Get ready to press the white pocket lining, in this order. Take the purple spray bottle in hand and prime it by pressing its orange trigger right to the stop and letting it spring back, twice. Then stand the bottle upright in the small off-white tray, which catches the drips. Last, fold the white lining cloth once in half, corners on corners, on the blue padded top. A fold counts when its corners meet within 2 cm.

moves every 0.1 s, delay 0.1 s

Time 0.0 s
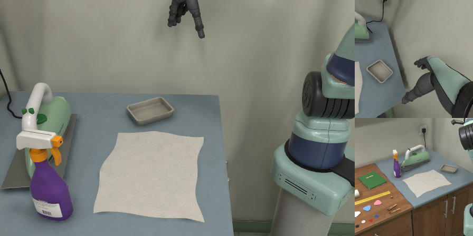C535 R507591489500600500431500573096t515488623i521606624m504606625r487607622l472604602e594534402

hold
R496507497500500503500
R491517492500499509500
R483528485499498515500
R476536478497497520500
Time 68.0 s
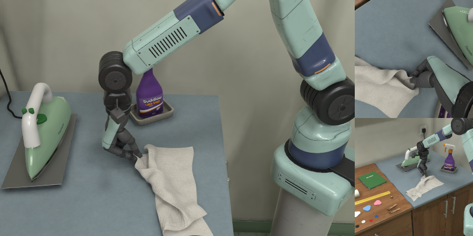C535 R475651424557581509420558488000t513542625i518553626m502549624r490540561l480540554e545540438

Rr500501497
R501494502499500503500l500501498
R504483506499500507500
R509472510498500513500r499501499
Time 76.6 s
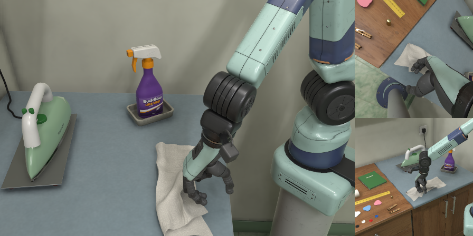C535 R522644387543590503410543494044t515517624i524577625m506576625r490540566l479539560e575526444

R500512504500483500500
R500519503500489500500
R500519502
R501514501
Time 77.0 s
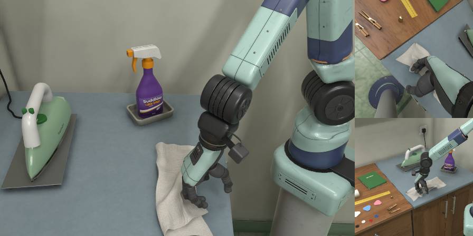C535 R522648388542590511413543478044t515517624i524577625m506576625r490540566l479539560e571527445

R500506500500499500500
R500502500
hold
hold
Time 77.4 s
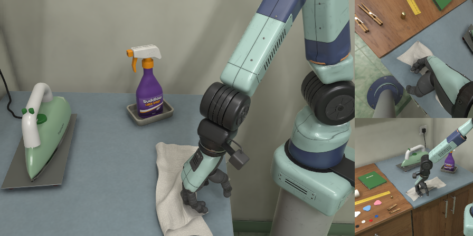C535 R522651388542590511413543476044t515517624i524577625m506576625r490540566l479539560e570527444

R501501500
R501502500
R501503500
R501503500
R501503499
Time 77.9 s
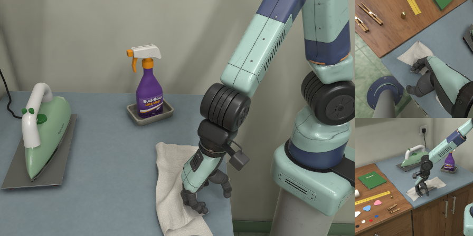C535 R522651388542590511413543476044t515517624i524576625m506576625r490540566l479539560e570528444

R502502496
R504501493
R505501489i500501500
R506501486
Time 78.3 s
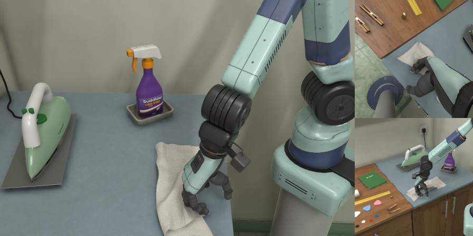C535 R523652386541590511413543476043t515517624i524575625m506576625r490540566l479539560e570528444

R506501483
R507501483i500502501
R506501483m500501500
R505501487
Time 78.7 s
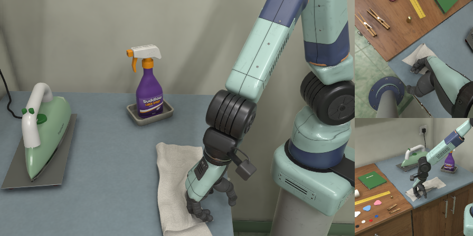C535 R525652381542590511413543477043t515517624i523575626m506576625r490540566l479539560e568528442

R504501491i501503500
hold
Ri501504500
Rm500501500
